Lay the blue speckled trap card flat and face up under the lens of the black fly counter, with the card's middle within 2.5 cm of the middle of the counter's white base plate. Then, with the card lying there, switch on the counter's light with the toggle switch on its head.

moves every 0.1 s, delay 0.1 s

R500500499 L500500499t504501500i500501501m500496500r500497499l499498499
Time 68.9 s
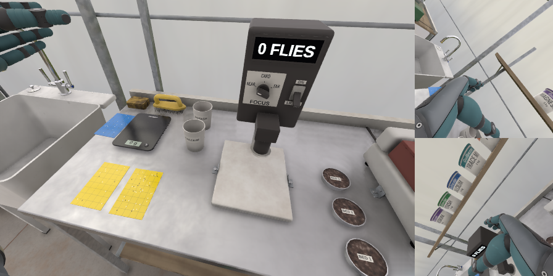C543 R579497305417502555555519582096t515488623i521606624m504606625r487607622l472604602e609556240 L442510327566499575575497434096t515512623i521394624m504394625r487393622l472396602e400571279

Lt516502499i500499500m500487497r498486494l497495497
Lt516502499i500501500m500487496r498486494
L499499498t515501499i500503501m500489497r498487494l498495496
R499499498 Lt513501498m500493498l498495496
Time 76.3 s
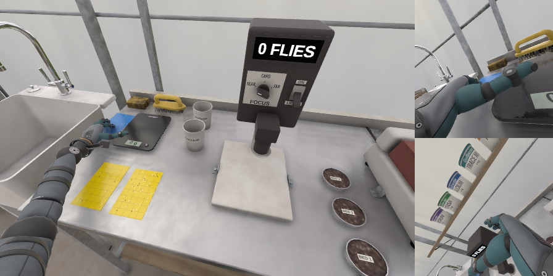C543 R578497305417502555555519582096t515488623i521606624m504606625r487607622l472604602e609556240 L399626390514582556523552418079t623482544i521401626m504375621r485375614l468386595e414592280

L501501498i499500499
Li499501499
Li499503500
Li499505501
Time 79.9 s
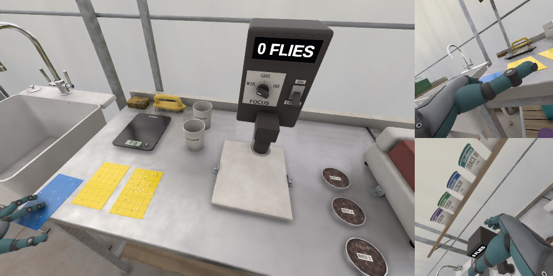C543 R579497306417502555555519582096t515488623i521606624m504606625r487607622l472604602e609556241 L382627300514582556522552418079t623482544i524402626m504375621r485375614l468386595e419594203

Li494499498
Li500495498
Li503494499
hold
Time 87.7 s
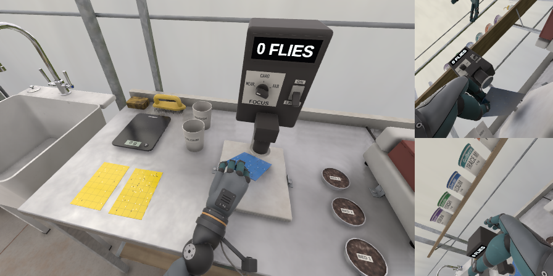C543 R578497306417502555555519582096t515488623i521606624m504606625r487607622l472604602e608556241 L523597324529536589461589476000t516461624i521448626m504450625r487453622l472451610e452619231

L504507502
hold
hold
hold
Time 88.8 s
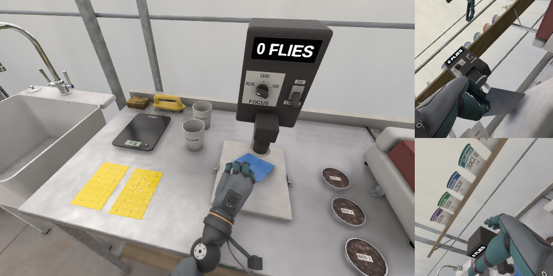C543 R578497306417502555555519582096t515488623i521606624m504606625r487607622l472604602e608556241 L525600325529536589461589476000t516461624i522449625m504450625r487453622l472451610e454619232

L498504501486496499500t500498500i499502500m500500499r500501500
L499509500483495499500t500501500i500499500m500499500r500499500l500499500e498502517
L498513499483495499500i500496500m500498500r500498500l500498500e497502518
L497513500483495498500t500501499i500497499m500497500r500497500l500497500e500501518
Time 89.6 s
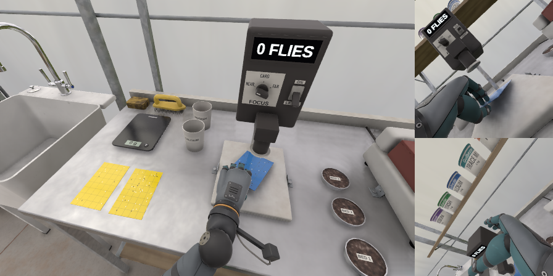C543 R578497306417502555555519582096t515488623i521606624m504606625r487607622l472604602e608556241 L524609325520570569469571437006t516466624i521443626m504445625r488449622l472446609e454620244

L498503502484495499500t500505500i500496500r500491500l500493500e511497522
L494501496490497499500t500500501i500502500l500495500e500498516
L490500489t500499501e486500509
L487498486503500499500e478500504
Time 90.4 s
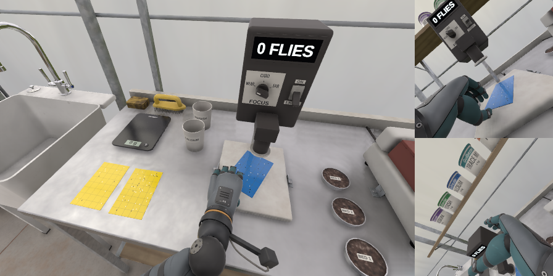C543 R578497305417502555555519582096t515488623i521606624m504606625r487607622l472604602e608556241 L518608319521575563477566429021t515472625i521436625m504436626r488435622l473434610e446619252

hold
hold
hold
L503488497505499498500t500502500i500498500m500497500r500498500l500497500
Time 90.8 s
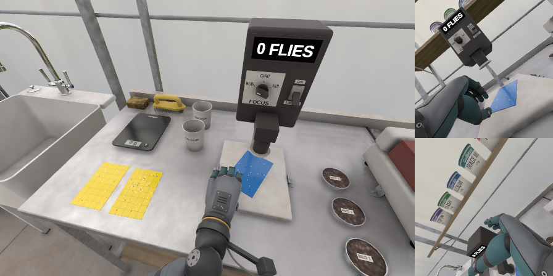C543 R578497306417502555555519582096t515488623i521606624m504606625r487607622l472604602e608556241 L517606318522571567478571433020t515471625i521436625m504436626r488435622l473434610e442619251

L508476494511499497500t500508500i500492500m500492500r500492500l500492500
L512470492515499496500t500513500i500487500m500487500r500487500l500488500
L514468492516498495500t500512500i500488500m500489500r500489500l500489500
L515466493517498495500r500493500
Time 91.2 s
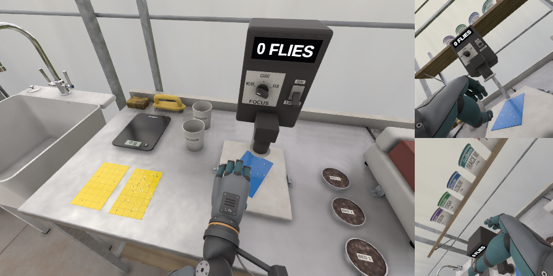C543 R578497305417502555555519582096t515488623i521606624m504606625r487607622l472604602e608556241 L522595316524557579483582446039t515480625i521426625m504426626r488425622l473424610e446619250

L515464496517499495500
L517462499516499496500t500501500
L519460502516498496500
L520458506516498496500
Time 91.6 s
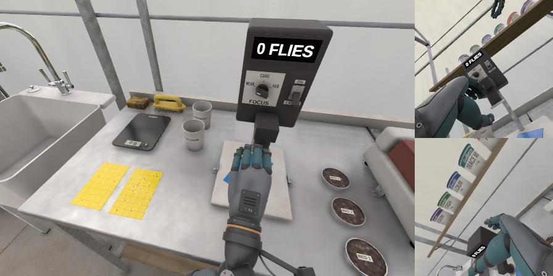C543 R578497306417502555555519582096t515488623i521606624m504606625r487607622l472604602e608556241 L530578315525534591491594468048t515485625i521421625m504422626r487421622l473420610e455619254

L521459508515499496500e526488532
L521459510514499496500e522481546
L520460511513499496500e519474551
L516466509511499497500e515472545
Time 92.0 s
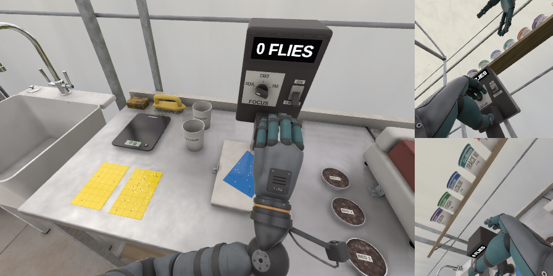C543 R578497306417502555555519582096t515488623i521606624m504606625r487607622l472604602e608556241 L538561319524514596496599487048t515485625i521421625m504422626r487421622l473420610e467614268

L512474506509499498500e511475535
L506485502505500499500e506484519
L501495500
hold
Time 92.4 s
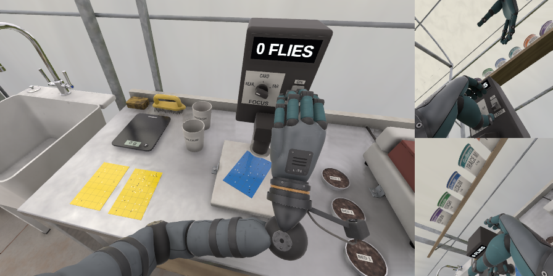C543 R578497305417502555555519582096t515488623i521606624m504606625r487607622l472604602e608556240 L544549322523500597500600500048t515485625i521421625m504422626r487421622l473420610e472604282

hold
L501500509e500493509
L504499517e500486518
L504498518e500483519
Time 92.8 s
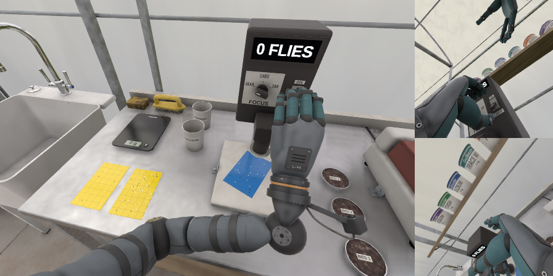C543 R578497305417502555555519582096t515488623i521606624m504606625r487607622l472604602e608556241 L545550325523500597499600500048t515485625i521421625m504422626r487421622l473420610e472603284

L502497515e499484516
L500493509e500486513
L499489503e502487511
L499485500e503486511
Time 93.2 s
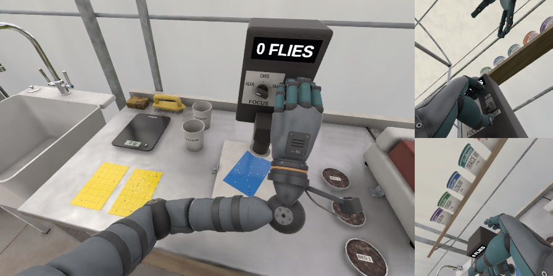C543 R578497305417502555555519582096t515488623i521606624m504606625r487607622l472604602e608556240 L546547330523500597499600500048t515485625i521421625m504422626r487421622l473420610e471596291

L499484499e503483512
L499483499e502482512
L498483499501500499500t501493499e503486509
L498489499t501489499
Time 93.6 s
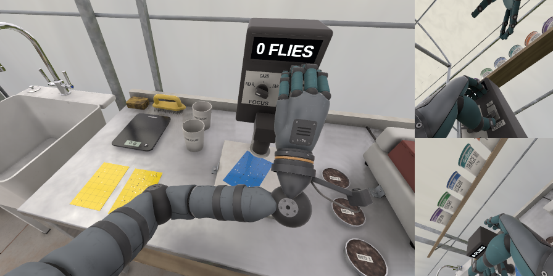C543 R578497305417502555555519582096t515488623i521606624m504606625r487607622l472604602e608556240 L547541331523500597499600500056t514493625i521421625m504422626r487421622l473420610e472589296

L498496499t501488499
hold
Lt500500501
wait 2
L495500488t500506500i500495500m500495499r500495500l500495500
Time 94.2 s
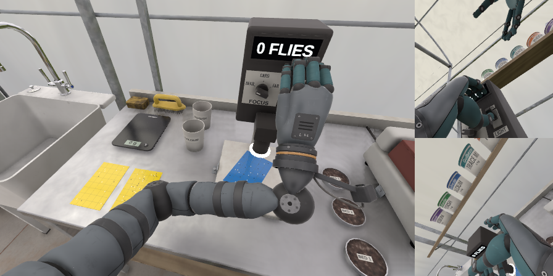C543 R578497305417502555555519582096t515488623i521606624m504606625r487607622l472604602e608556241 L547539331523500597500600500047t515484624i521421625m504422626r487421622l473420610e472587297

L490500476499501500500t500512500i500490500m500489500r500489500l500490499
L482502468497503501500t500516500i500485500m500484500r500485500l500487497
L473505465495506502500t500518500i500483500m500483500r500485500l500487495e484511496
L466506468493508502500t500517499i499486500m500483500r500486500l499486494e477511497
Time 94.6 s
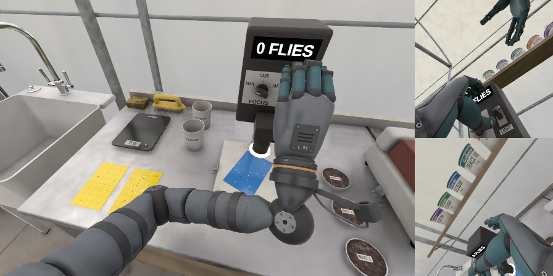C543 R578497305417502555555519582096t515488623i521606624m504606625r487607622l472604602e608556241 L542540322525502597499600498068t515494625i521412626m504411626r487411622l473410609e471591295

L463507472491508503500t500512498i499491499m500488499e475511497
L468507477492507503500i500494499r500493500
L475505483494506502500m500498500r500495500
L486503491
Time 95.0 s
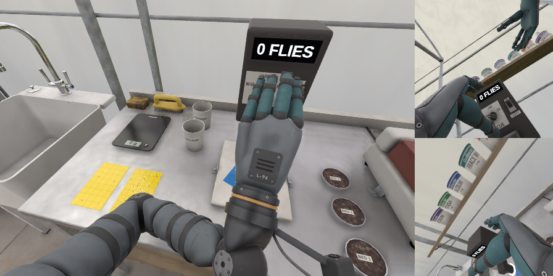C543 R578497305417502555555519582096t515488623i521606624m504606625r487607622l472604602e608556241 L529544310536514592494599487096t515512623i521398626m504394625r487397622l471396603e461596294

L495500497499501500500i500497499
hold
L499499499
hold
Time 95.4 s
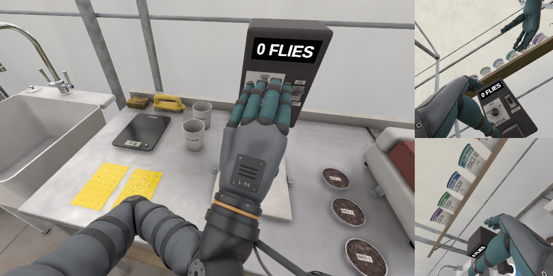C543 R578497305417502555555519582096t515488623i521606624m504606625r487607622l472604602e608556240 L526544308539518590493598484096t515512623i521395624m504394626r487393622l471396602e459596293

hold
hold
hold
hold
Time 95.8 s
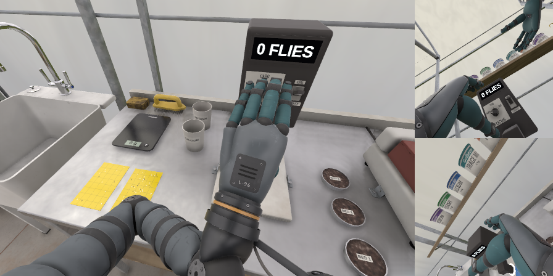C543 R578497305417502555555519582096t515488623i521606624m504606625r487607622l472604602e608556240 L526544308539518590493598484096t515512623i521394624m504394626r487393622l471396602e459596293

hold
hold
hold
hold
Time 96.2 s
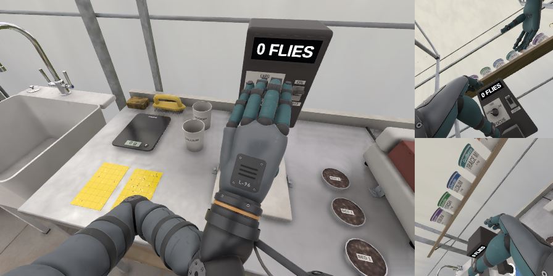C543 R578497305417502555555519582096t515488623i521606624m504606625r487607622l472604602e608556240 L526544308539518590493598484096t515512623i521394624m504394626r487393622l471396602e459596293

done
